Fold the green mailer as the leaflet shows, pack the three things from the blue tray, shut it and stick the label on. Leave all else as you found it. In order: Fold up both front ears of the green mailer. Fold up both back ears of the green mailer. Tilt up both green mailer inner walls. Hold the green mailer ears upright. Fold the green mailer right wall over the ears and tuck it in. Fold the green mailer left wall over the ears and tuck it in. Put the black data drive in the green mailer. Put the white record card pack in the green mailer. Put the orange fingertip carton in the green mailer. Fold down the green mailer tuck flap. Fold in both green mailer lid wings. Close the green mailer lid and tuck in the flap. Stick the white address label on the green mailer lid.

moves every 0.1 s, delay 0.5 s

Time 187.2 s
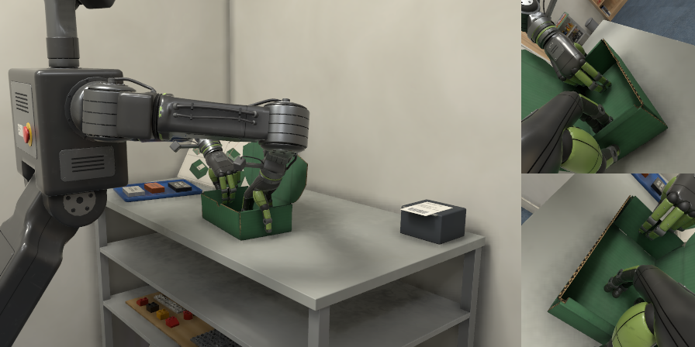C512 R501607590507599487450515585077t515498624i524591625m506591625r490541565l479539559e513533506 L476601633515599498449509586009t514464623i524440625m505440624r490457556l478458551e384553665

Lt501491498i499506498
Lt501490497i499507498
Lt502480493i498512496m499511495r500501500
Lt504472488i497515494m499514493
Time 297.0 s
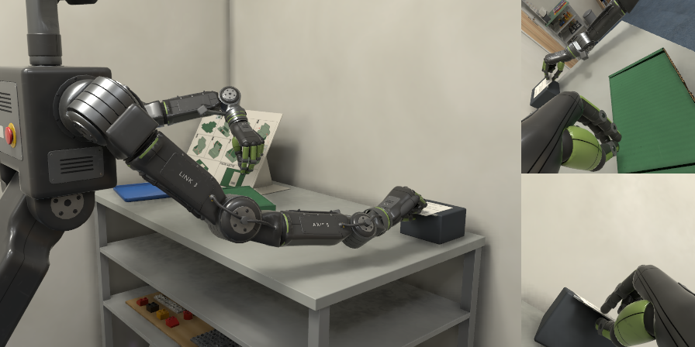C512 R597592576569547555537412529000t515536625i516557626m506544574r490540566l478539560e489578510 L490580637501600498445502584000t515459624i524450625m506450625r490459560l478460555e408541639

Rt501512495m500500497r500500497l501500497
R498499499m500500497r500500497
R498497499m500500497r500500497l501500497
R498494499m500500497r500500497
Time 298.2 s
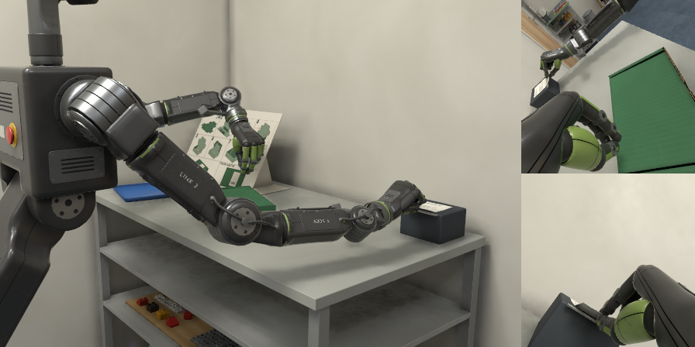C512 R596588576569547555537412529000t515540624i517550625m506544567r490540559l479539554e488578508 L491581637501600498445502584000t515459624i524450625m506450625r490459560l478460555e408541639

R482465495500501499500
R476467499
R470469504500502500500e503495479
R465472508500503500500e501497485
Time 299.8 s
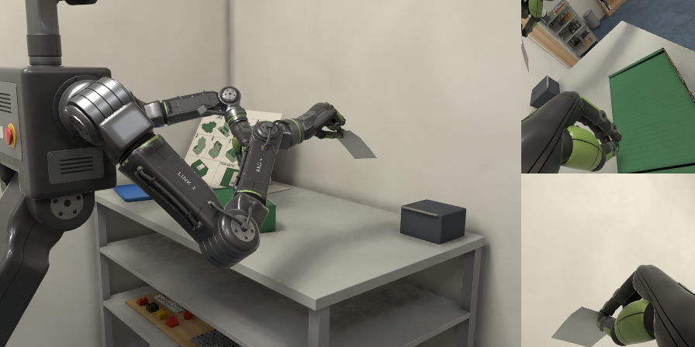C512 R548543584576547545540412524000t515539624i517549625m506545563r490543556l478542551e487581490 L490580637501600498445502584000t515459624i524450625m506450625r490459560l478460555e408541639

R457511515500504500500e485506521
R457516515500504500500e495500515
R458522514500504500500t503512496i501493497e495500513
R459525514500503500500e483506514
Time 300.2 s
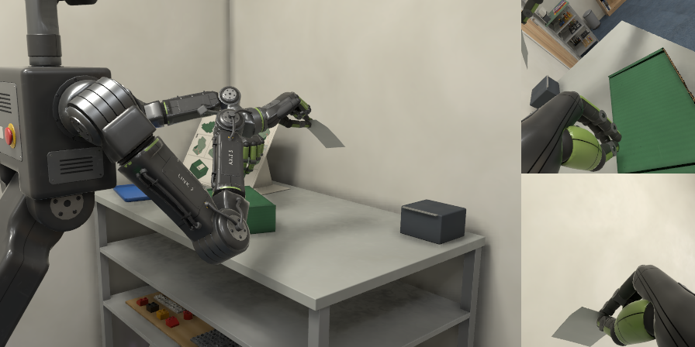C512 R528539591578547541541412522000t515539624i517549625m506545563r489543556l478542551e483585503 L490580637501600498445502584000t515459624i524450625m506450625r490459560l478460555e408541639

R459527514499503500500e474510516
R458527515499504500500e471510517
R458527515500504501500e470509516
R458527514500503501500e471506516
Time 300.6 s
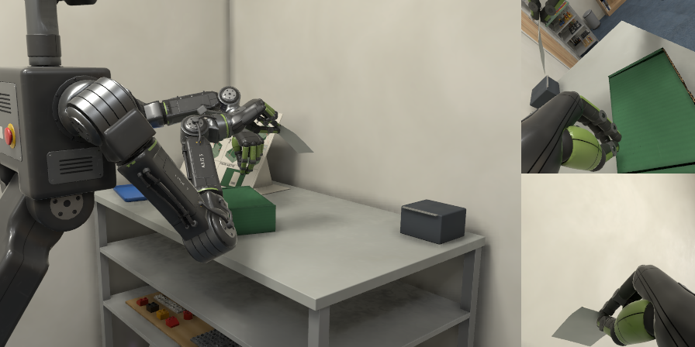C512 R510544597581546536542411519000t515539624i517549625m506545563r489543556l478542551e476588513 L490580637501600498445502584000t515459624i524450625m506450625r490459560l478460555e408541639

R458527514500503500500e482499519
R468521510500503500500e494495518
R485508504e499496510
hold
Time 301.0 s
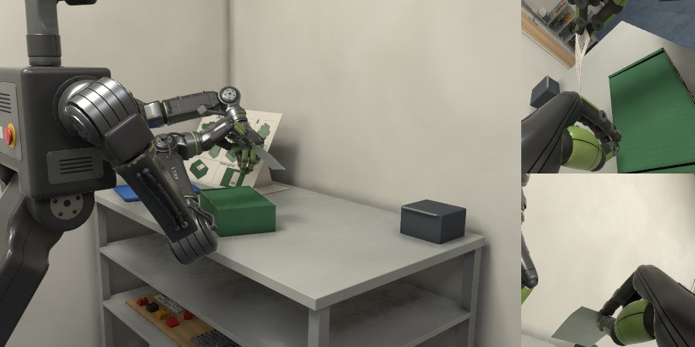C512 R492557604583546531543411517000t515539624i517549625m506545563r489543556l478542551e467591519 L490580637501600498445502584000t515459624i524450625m506450625r490459560l478460555e408541639

hold
hold
hold
R500500499
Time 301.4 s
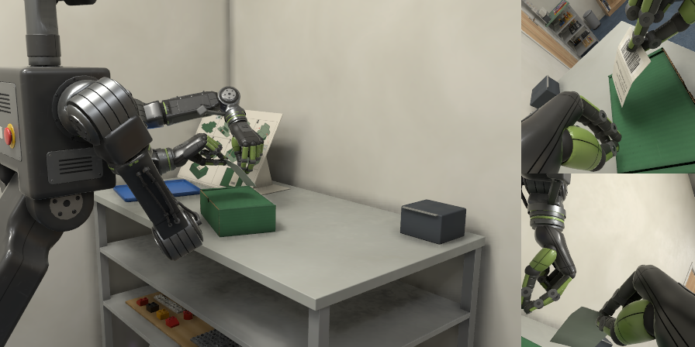C512 R476567609584546528544411514000t515539624i517549625m506545563r489543556l478542551e458592527 L490581637501600498445502584000t515459624i524450625m506450625r490459560l478460555e408541639

R501500498
R502500497
hold
hold
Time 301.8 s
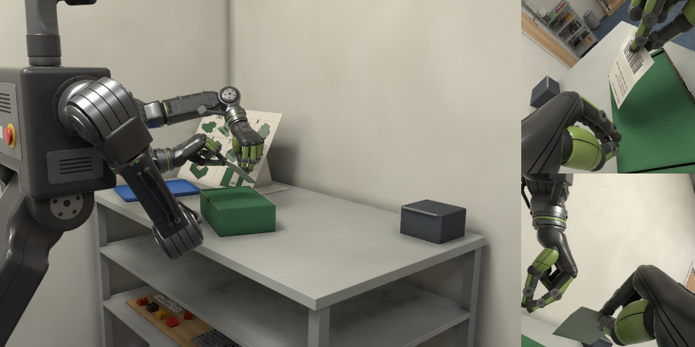C512 R476567609584547527544412515000t515539624i517549625m506545563r489543556l478542551e458591527 L490580637501600498445502584000t515459624i524450625m506450625r490459560l478460555e409541639

hold
R502503500503501501500t504513496i501494498e502498502
R505507500506503502500e504497503
R506508500507503502500e504497503
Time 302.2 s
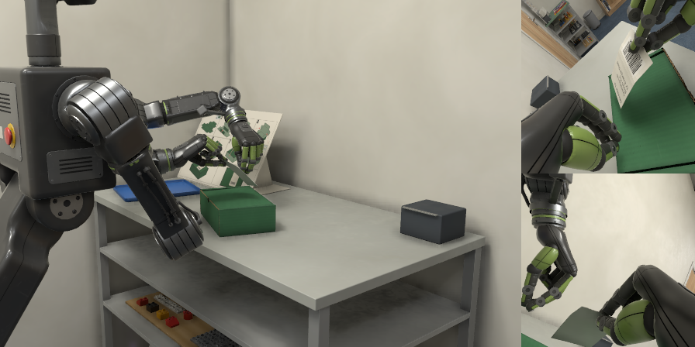C512 R477567608584547527545412515000t515539624i517549625m506545563r489543556l478542551e458591527 L490580637501600498445502584000t515459624i524450625m506450625r490459560l478460555e408541639

R506507500508503502500e503497503
R506507500508504503500e503497504
R505507500507503503500e502497504
R503505499e501498502
R501501498501501500500
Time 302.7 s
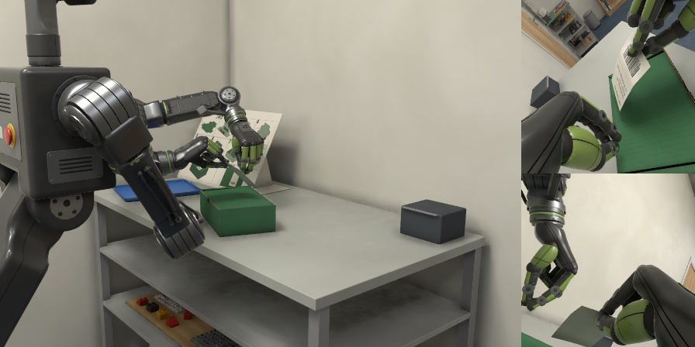C512 R478569609584547528546412510000t515540624i517550625m506545563r489543556l478542551e459591527 L490580637501600498445502584000t515459624i524450625m506450625r490459560l478460555e408541639

hold
hold
R499504499e502499500 L501502492
R498509499e504498501 L503504486
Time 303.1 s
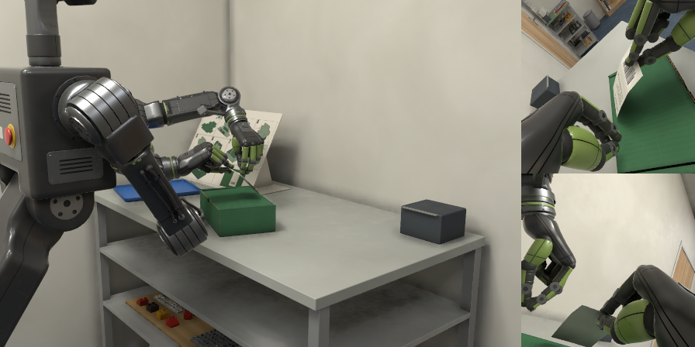C512 R481573609583547529549413498000t515540624i517551625m506545563r489543556l478542551e460590529 L490580637501600498445502584000t515459624i524450625m506450625r490459560l478460555e408541639

R496511498e506497501 L505505483
R493512497e506496502 L505505484
R492512496e505496502 L504506484
R493512496e501499501 L504506484
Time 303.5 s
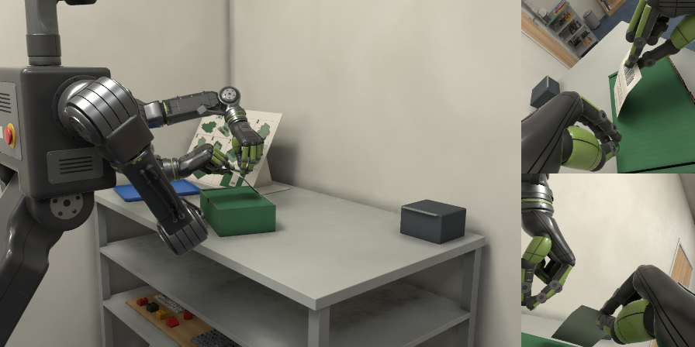C512 R481573609584546529549413497000t515540624i517551625m506545563r489543556l478542551e460590529 L490580637501600498445502584000t515459624i524450625m506450625r490459560l478460555e408541639

R494511497e497502499 L504505483
R494511497e495504498 L504505483
R494511497e495504498 L504506483
R495511498e495503498 L505507483
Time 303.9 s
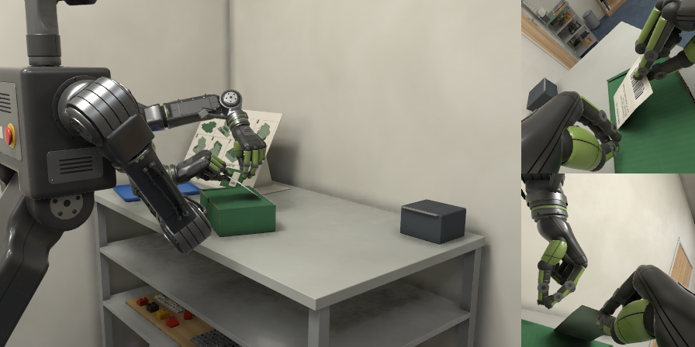C512 R479578609584546529549413497000t515541624i517551625m506545563r489543556l478542551e462588529 L492583631501600498445502584000t515459624i524450625m506450625r490459560l478460555e409544638

R497507498 L505507483
L504508485
L502508489
L502507493
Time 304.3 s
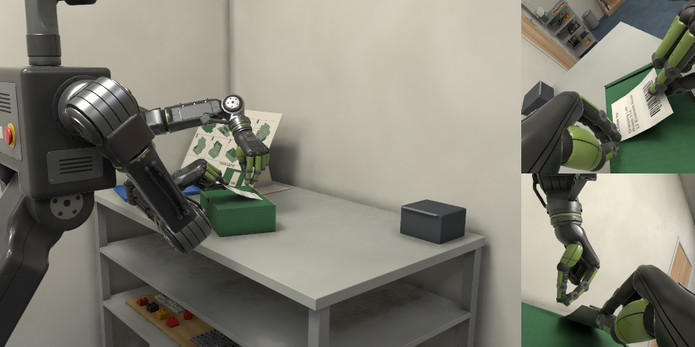C512 R477584608584546529549413497000t515541624i517551625m506545563r489543556l478542551e462589529 L494586624501600498445502584000t515459624i524450625m506450625r490459560l478460555e410546636

L501507496
L499507498
L499508498t501485495i498507498m499506497
R500499499 Lt503474488i496513494m498512493l500500499
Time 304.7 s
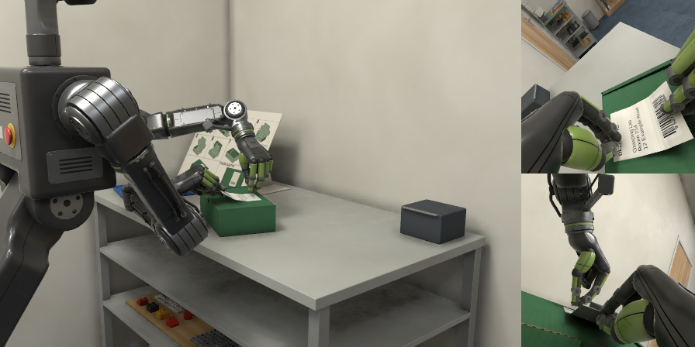C512 R475587607584546529549413497000t516540624i517551625m506545563r489543556l478542551e460590528 L496590618501600498445502584000t515459624i524450625m506450625r490459560l478460555e411549634

Lt504469484i495515493m498514492r500499498l500500498
Lr500499497
Rt502509497i501494498 Lt503472486m497512493l501499498
Rt501503499i500498499 Lt503472485r500499498l500499498
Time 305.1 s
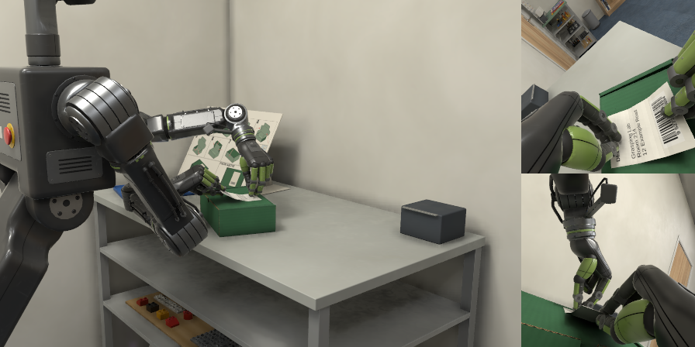C512 R475587607584546529549413497000t516540624i517551625m506545563r489543556l478542551e460590528 L497591616502600498445503584000t515459624i524450625m506450625r490459560l478460555e411550633

Rt500499500i500501500 Lm498512492
Rt500497500i499503501 Lr499499498
Rt500496500i499506501
Rt500488500i498515500m500499505r500498504l501498503 Lt504473485
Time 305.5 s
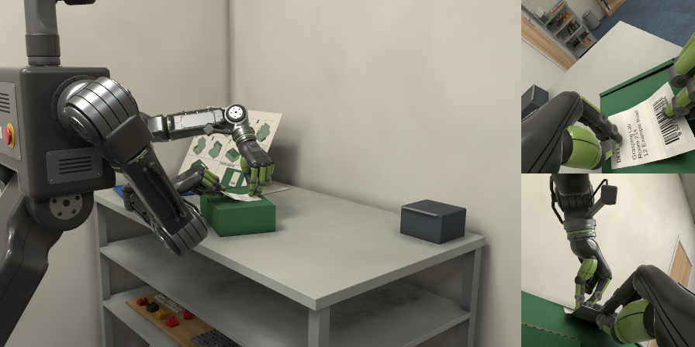C512 R475587608584547529549413497000t516540624i517551625m506545563r489543556l478542551e460590528 L497591616502600498445503584000t516455623i525453624m507453624r490458559l478460553e412550633

Rt500486500m500498507r500499504l501497504
Rt500487499i499509499m500499509r500498507l500499503
Ri500503500m500500505l500500502
Rm500501503r500500504l500500502 L498506499501500501500
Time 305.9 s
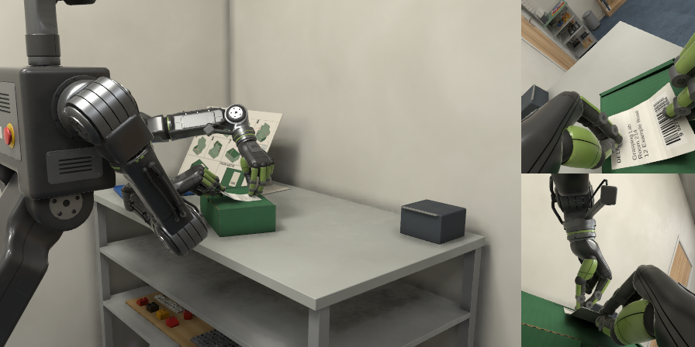C512 R475587607584547529549413497000t515538624i517550625m506545563r489543556l478542551e460590528 L497591616502600498445503584000t515455623i525453624m506453624r490457556l478459552e412550633

Rm500500502r500500502
Rr500500502l500500502
Rt501496501l501500502 L498506500
Rm500500501r500500502
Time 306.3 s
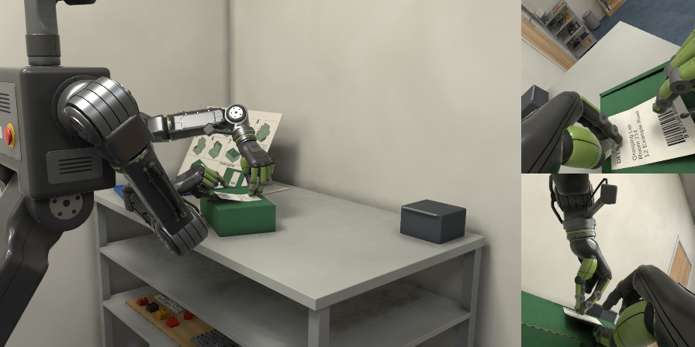C512 R476587607584546528549413497013t514525624i515564625m506543570r490541560l478540554e460590528 L497591616502600498445503584000t515454622i525453624m506453624r490457556l478459551e412550633

Rl501500501
Rt500497502l500500501
Rt500498502
hold
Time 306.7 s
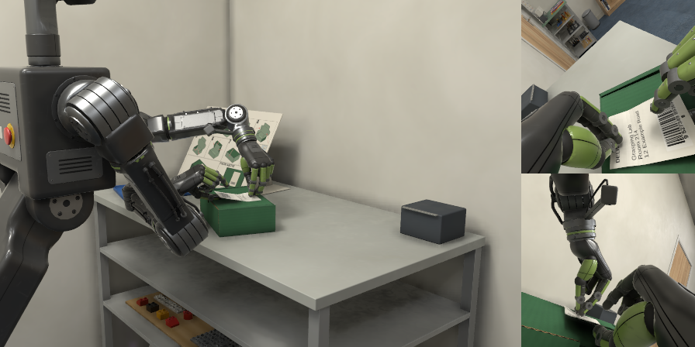C512 R476587607584546528549413496013t515526623i515564626m507543573r490541564l478540557e460590528 L497591616502600498445502584000t515454622i525453624m506453624r490457556l478459551e412550633

Rt501499501l501499501
Rt501500500
hold
Rt501501499
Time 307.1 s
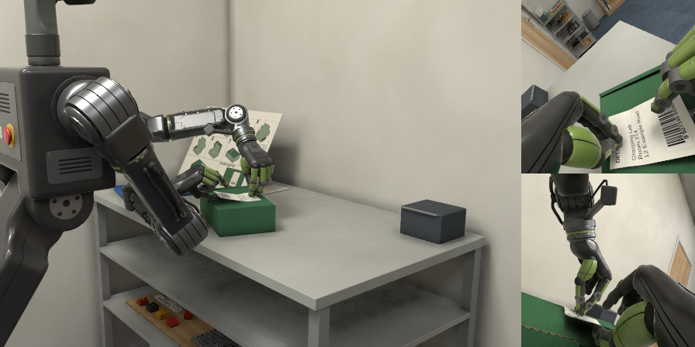C512 R475587607584546529549413496013t515525624i515564626m507543574r490541566l479540558e460590528 L497591616502600498445502584000t515454622i525453624m506453624r490457556l478459551e412550633

hold
hold
hold
R491497496494497498500t501500500
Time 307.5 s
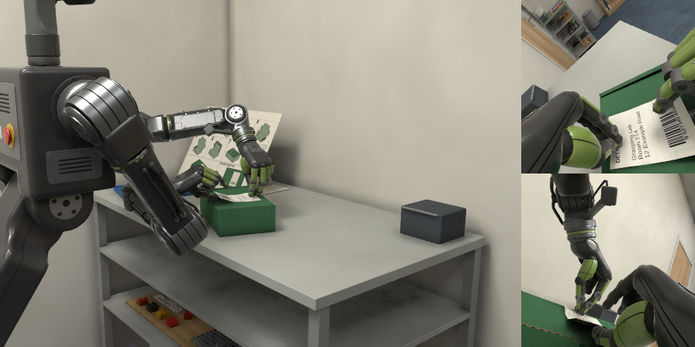C512 R475587607584547529549413497014t515525625i515564626m507543574r490541566l479539559e460590528 L497591616502600498445503584000t515454622i525453624m506453624r490457556l478459551e412550633

R484496493488494496500e501504492
R485499494489495496500t500503500e497506490
R490503496492497497500t499504500e495506492
R495506498496498499500e494506493
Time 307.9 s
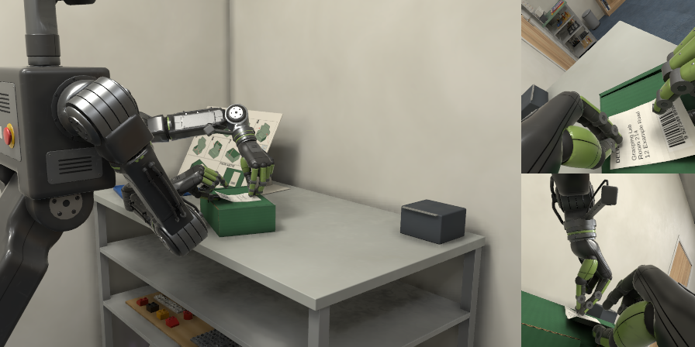C512 R475587607584547529549413497012t515526624i515564626m507543574r490541566l479539560e460590528 L497591616502600498445502584000t515454622i525453624m506453624r490457556l478459551e412550633

R499509498e493506493
R501511499e492506493
R502512499e492505494
R503510499t500492502
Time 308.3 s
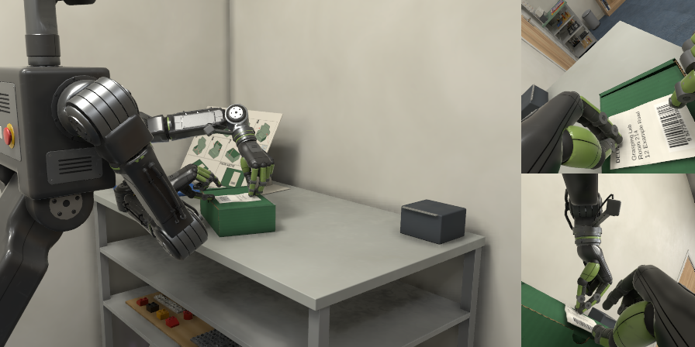C512 R470587606584547528546412511012t516527624i515564626m507543574r490541566l479539560e460591526 L497591616502600498445502584000t515454622i525453624m506453624r490457556l478459551e412550633

Rt500488504
Rt499484504
R504505500t499481505
Rt499478505 L498506502
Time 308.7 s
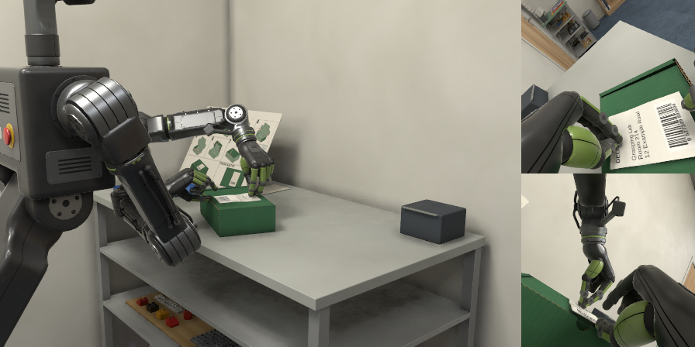C512 R468590605584547528544412514001t515537623i515564626m507543574r490541566l479539560e457594523 L497591616502600498445503584000t515454622i525453624m506453624r490457556l478459551e412550633

Rt499476505 L494504508
Rt500474505 L489503514
Rt499472505 L483503511
Rt499470504 L478504502t504475486m499513492
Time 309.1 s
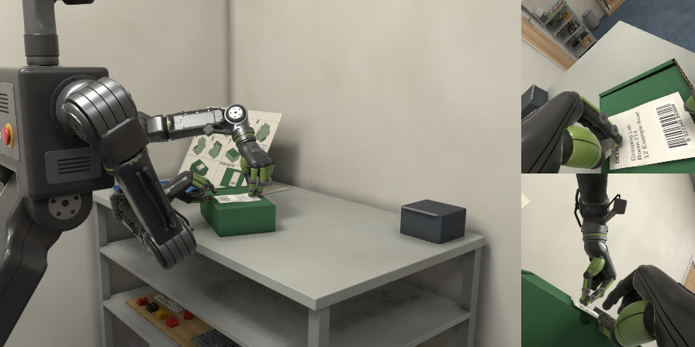C512 R468591605584547528544412514000t516542621i515564626m507543574r490541566l479539560e455595522 L497592616502600498445502584000t515454622i525453624m506453624r490457556l478459551e412550633

Rt499468504 L476504495t504474486
Rt499467504 L475504493
Rt500465504 L475504493m499512492
Rt500464503 L477503492t504475486
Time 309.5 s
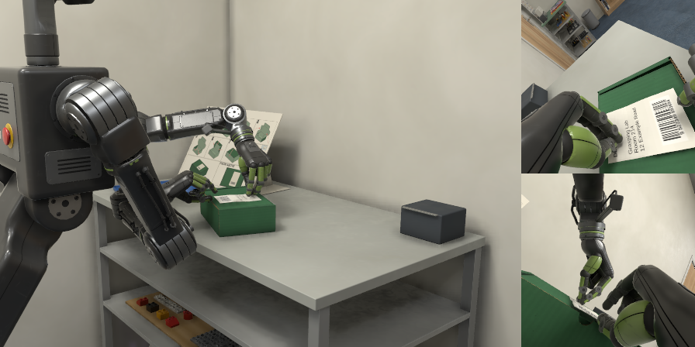C512 R468591605584546528544411514000t516541622i515564626m507543574r490541566l479539560e456594522 L495591618501600498445502584000t515454622i525453624m506453624r490457556l478459551e410550634

Rt500463503 L482503489t502482490i496508496m500508495r500499498l500499498
Rt500461502 L488503486t500490495i498504498m499504498
Rt500461502 L497504483t499499498i499500500m498500500r500499498l500499498
Rt500460502 L504504482t499504500i500498501m497498501r500499500
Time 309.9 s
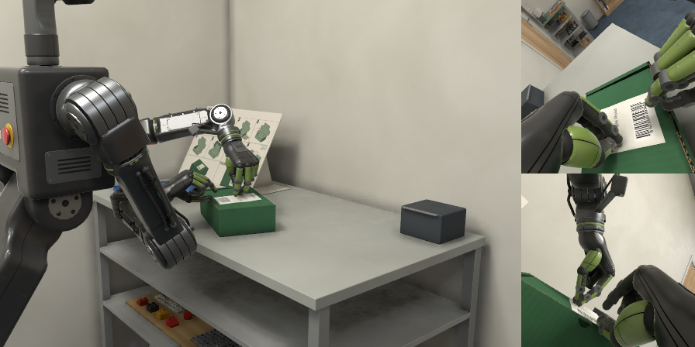C512 R468590605584546529544411514000t515539622i515564626m507543574r490541566l479539560e456594522 L485592617502600499445502584000t515453622i525453624m505453624r490457556l478459551e401554639

L511503485t499503500r500501502l501501502
Rt501460502 L517503491t500502500m500497502r500502504l501502504
L521503499r500502504l501502504
Rt501460502 L524503505t500501500m500498502r500501503l501501503
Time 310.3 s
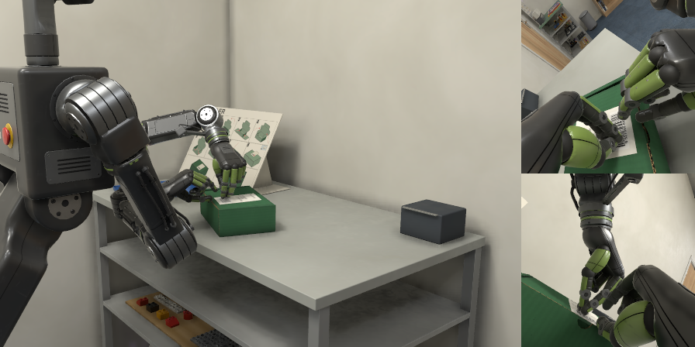C512 R468590605584546529544411513001t515537623i515564626m507543574r490541566l479539560e456594522 L478592612502600498445502584000t516454622i525452625m507452624r490456554l477458550e394557642

Rt501460502 L525504508i501497501m500497501r500500502
L525504509l501500501
Rt501460502 L525504509r500500501
L524505509
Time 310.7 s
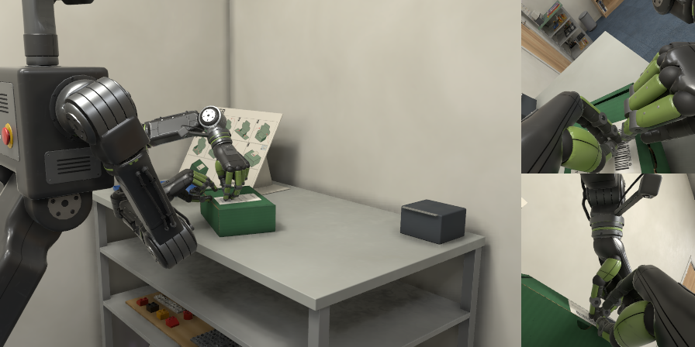C512 R469590605584546529544411513002t515536623i515564626m507543574r490541566l479539560e456594523 L481592607501600498445502584000t514457622i524453624m505452624r490457556l478459551e398557639

Rt501460502 L515505507l500500501
hold
hold
Rt500460501
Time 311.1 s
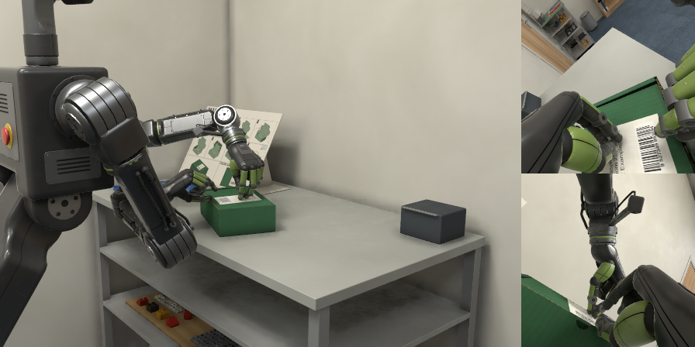C512 R469589605584546529544411513002t516536623i515564626m507543574r490541566l479539560e456594522 L491591609501600498445502584000t515458622i525451625m505451624r490458560l479460554e407554635

R502508500 L501503503
R504490496e495505493 L499488506m500499501
R505471491t500457500i499504500e497505491 L495472511500500500500
R506460482e498505488 L487466519499500499500t499503501i500498501m500497501r500501501l501501501
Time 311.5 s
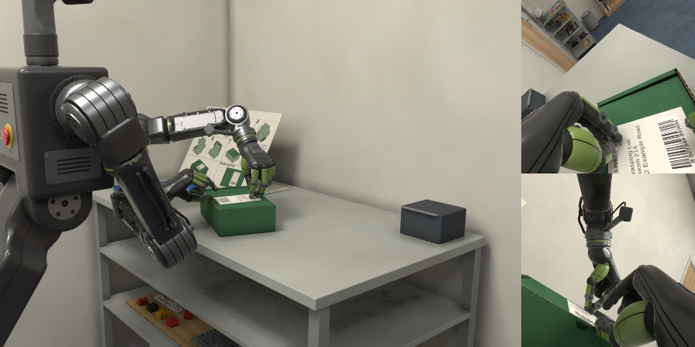C512 R469589605584546529544411513003t516535623i515564626m507543574r490541566l479539560e456594523 L497591611501600498445502584000t515458622i525451625m505450624r490458560l478460555e413551631

R507455473t497484497i499507499e503503486 L479469527498499498500t499507501i500493501m499492501r500500502l500500502
R508454469t498518501i500505500 L475472530498499498500t499515502i499489500m501484501r500499503l500500502
R508457472t499527501 L476474532498500498500t500508501i500492500m501492500r500499503l500500502
R506474483t499524500 L478475532498500499500t501514501i500484499m501487500r500500502l500500502
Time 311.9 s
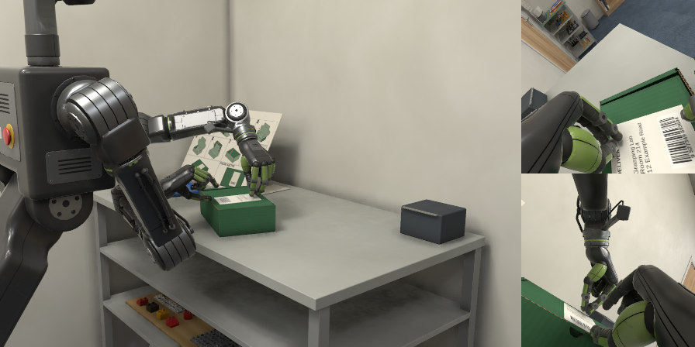C512 R470585604584547528545412514020t519518626i515564626m507543574r490541566l479539560e455595522 L497588613501600498445502584000t515458622i526449626m505449625r490458560l478460555e413550632

R503491494t500513499 L480477530498500499500t501509500i499487499
L487485518i499491499r500501501
Lm501498499
R499500498 Lt500500501r500501501l501501501
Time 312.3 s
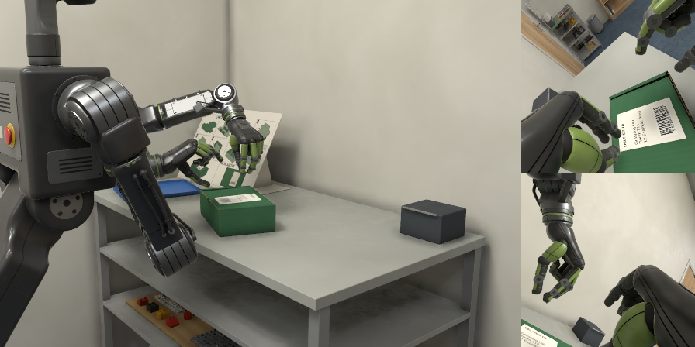C512 R473567594583548528545412515038t515504625i515571625m507543574r490541566l479539560e457596517 L489575625504600496445506583012t514468623i525443627m505438626r490458563l478460557e406546639

L500499498i499500500r500501501
hold
hold
L500500498
